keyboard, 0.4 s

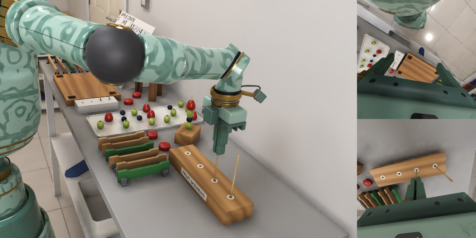R 132 411 709, 2 100 1, 47 -1 -88, 3. L -457 266 1142, 0 100 0, -74 0 67, 110. Base. Camera 548, 4 43 90, 100 -8 0

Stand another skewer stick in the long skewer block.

R> f11 x3
